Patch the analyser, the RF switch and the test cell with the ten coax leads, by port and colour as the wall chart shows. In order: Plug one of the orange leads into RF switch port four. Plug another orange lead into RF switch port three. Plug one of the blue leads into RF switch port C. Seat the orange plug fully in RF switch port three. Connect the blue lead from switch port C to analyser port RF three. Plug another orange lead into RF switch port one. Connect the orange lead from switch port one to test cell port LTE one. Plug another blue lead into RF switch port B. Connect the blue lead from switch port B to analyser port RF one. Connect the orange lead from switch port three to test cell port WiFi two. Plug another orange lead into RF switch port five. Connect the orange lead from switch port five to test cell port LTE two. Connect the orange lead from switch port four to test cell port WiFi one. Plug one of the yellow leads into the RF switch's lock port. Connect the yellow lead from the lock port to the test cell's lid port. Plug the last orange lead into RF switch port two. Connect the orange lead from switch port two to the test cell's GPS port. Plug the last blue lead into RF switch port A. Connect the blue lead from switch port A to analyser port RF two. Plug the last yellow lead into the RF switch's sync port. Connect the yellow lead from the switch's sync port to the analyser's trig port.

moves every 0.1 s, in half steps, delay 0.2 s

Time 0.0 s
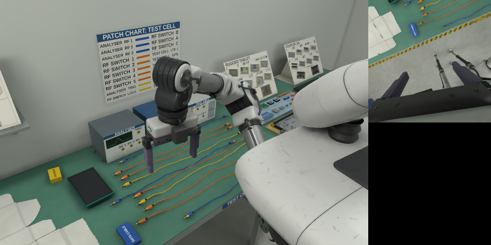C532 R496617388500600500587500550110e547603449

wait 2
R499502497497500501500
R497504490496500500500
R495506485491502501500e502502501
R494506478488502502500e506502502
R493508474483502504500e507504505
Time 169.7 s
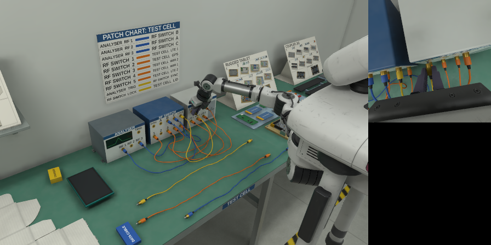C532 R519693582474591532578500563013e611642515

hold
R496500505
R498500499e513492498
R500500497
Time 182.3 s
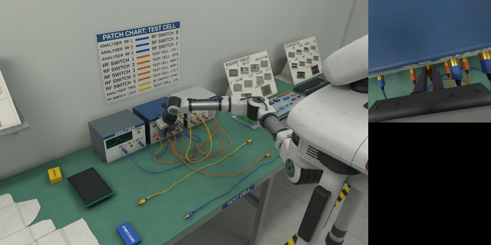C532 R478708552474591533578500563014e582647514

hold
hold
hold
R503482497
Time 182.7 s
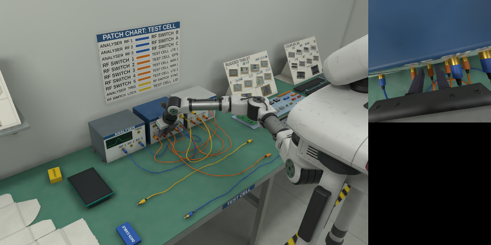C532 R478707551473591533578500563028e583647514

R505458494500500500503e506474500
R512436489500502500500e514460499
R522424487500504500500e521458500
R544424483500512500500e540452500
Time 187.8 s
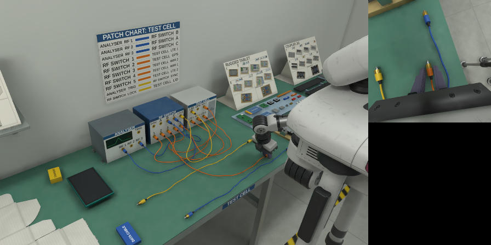C532 R607717524535590524556500417014e669637484

hold
hold
R496482499
R489462501500498500500
R470444513500488500500e485466508
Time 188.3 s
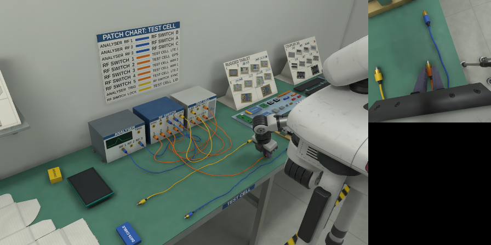C532 R607717524535591523556499417013e669637484

R454438526500476500500e476464516
R444446536500466500500e472472520
R445460539500462500500e474484520
R445468542502462501500e479490518
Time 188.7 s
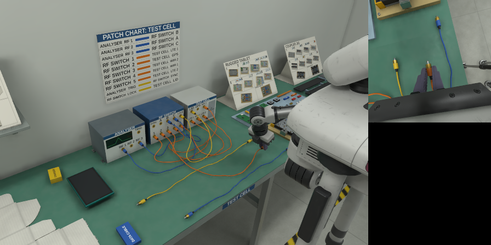C532 R600706528532591527566500424013e666631486

R445472542502462501500e476490519
R443476543500460500500
R442478542500460500500
R443480543500462500500
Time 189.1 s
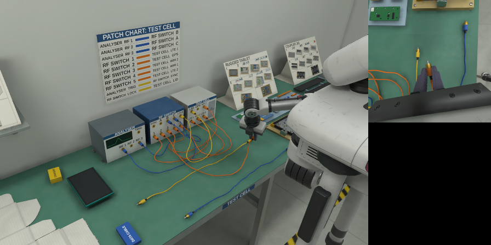C532 R588699537523591535584500446013e661628490

R442482545502462501500e474500520
R442484545502460501500e476500519
R444484546502460501500e474504520
R444486546500460500500e473508522
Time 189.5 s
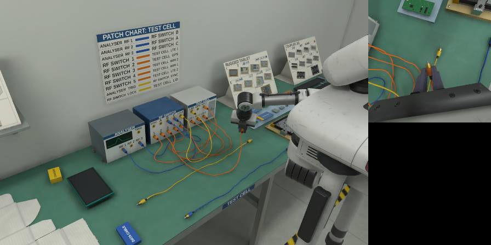C532 R576695546512591540596500472013e655628495

R444488546500462500500e473510522
R441490546502462501500e469514523
R441490546502460501500e470514522
R442490545502460501500
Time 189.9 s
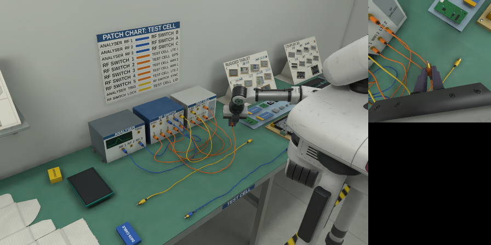C532 R564692555500591542600500500013e649629499

R444492546500462500500
R442494548500462500500
R442496548502460501500e462518522
R442498548502460501500e456516523
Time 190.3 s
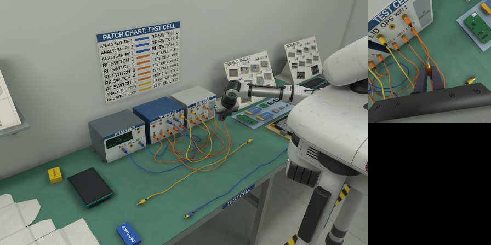C532 R551690565488591540596500529013e642633504

R444500546501462498500
R444504546501468498500
R446508546502474501500
R457514537502484501500
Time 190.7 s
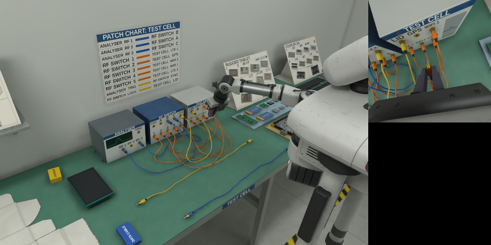C532 R539690575478591535584500554013e633637509

R472514526502492501500
R488508514
hold
R500500500
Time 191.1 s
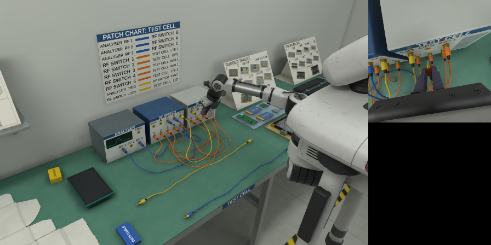C532 R531693582473591533578500563013e623642513

hold
hold
R498500511e486490504
R493498523e476494506
R489498528
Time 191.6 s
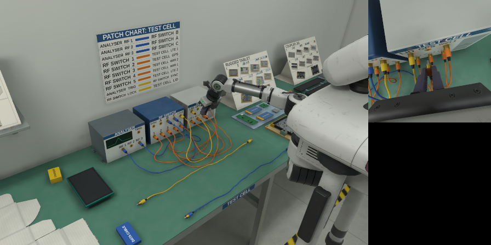C532 R531693583473590533578500563013e623643513

R485500524
R486500522
R486500519
R484498518
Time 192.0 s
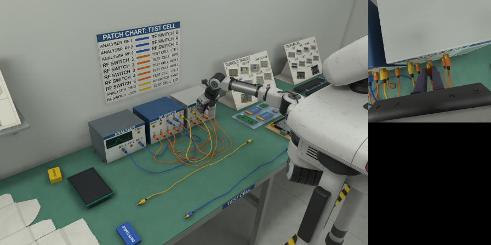C532 R528692588473591533578500563013e618642514

R486498519
hold
R492500509
hold
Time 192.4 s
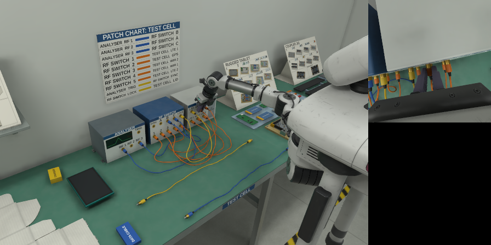C532 R527693590474591531578500563013e613643515

hold
R496500505
R498498499
hold
R498498499
hold
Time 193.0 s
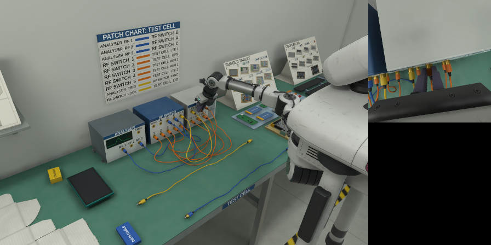C532 R527693590474591533578500563013e613643515

hold
R498498499500500500515
hold
hold
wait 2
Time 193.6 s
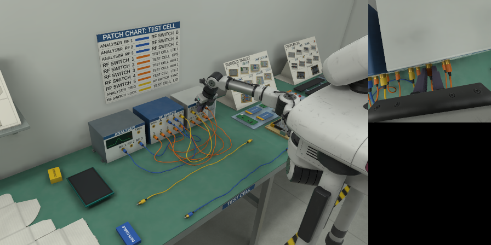C532 R526693590474591533578500562014e613643515

hold
hold
hold
R508484491500500500503
R517466480500502500500e528476492
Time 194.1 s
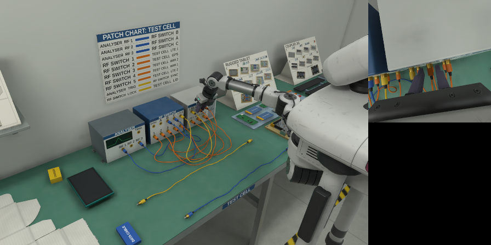C532 R526692590474591533578500563028e613643515

R539452468500508500500e550460485
R561450458500516500500
R576462452500526500500
R581476454500534500500
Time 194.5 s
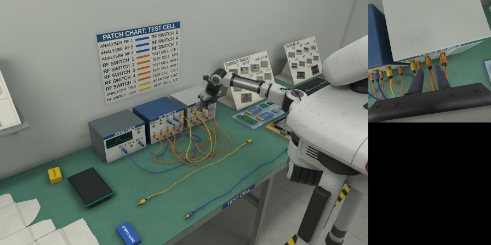C532 R532685585475591534580500559031e619639513

R584490456500538500500e571470467
R585496457497540500500e564470466
R588500457497540500500e564476463
R587504459498538499500e560478462
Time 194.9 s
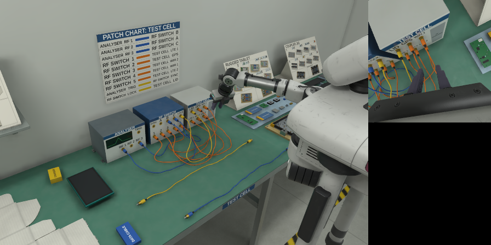C532 R549681575484590540592500538031e635632507

R587508459498538499500e554482462
R585510460500538500500e554484460
R585514460500540500500e551486460
R587516459498540499500e548488460
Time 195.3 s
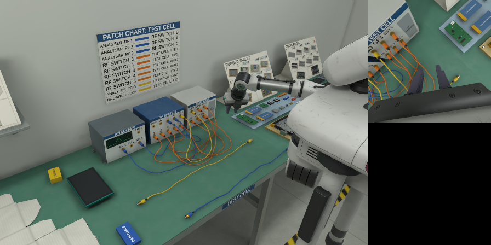C532 R567682567495590542599500511031e648627499

R585518460498538499500e547492459
R585520460500538500500e543492457
R584520462499538502500e541494456
R584522462497538500500e540496458
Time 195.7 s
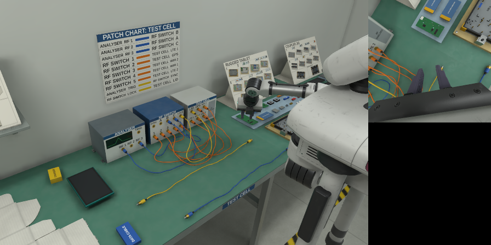C532 R585685558507590542598500483031e659625490

R584526462498538499500e536498459
R581528462500538500500
R581528462500538500500
R581530462498538499500
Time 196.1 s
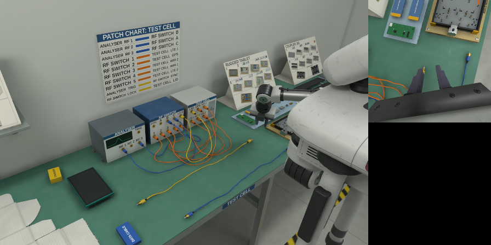C532 R603690550519590538590500456031e668624481

R581536462498538499500e530506460
R580540463500538500500e527506460
R571542467500530500500e527510460
R562542472500520500500
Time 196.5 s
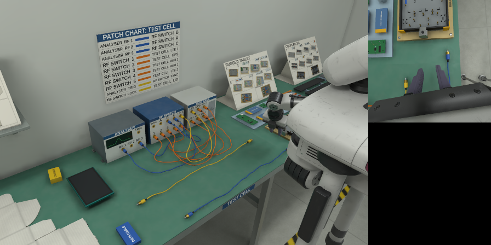C532 R620697542528591531574500433031e675626472

R545536479500512500500
R527526487
R514514493
hold
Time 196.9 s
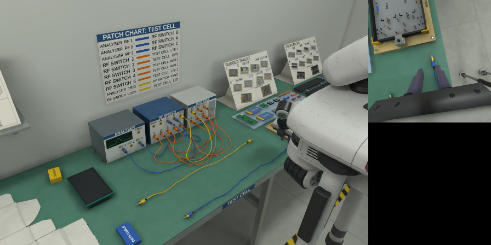C532 R632705537532591528564501423031e680629464

hold
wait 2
R505516504500502500500
R512532508
R515542508500502500500e503522505
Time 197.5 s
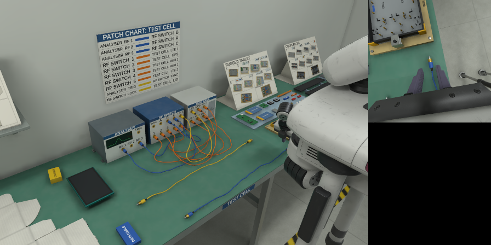C532 R633706536532591527564500423031e681630463

R515542508500502500500e499516507
R509536505e499514507
R505526504e500516506
R503514503
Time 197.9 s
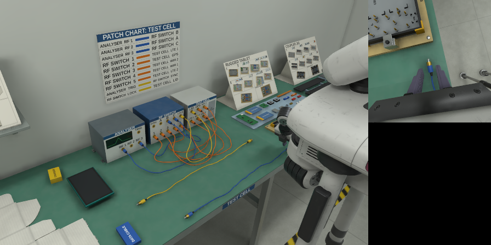C532 R636714538533591527563500422031e681634464

hold
R501502498500500500469
hold
hold
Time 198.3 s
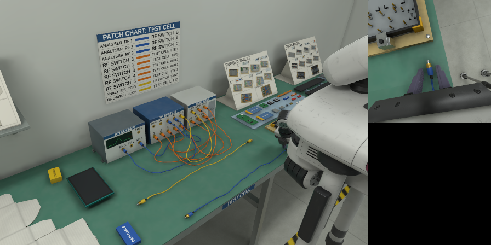C532 R637717539533591527563500422031e681636465

hold
hold
R500502503
hold
hold
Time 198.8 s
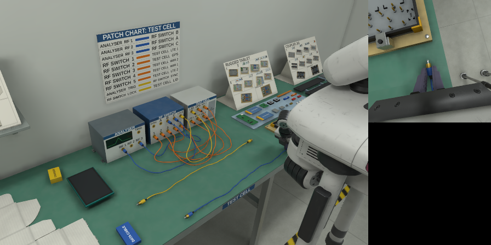C532 R637717538533591527563500422013e682636465

hold
hold
hold
R496482499
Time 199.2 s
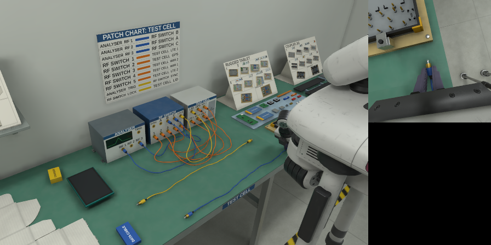C532 R637717539533591527563500422013e681636465

R486462495
R460446494500496500500
R434442493498488499500e478466526
R409446495498478499500e469464539
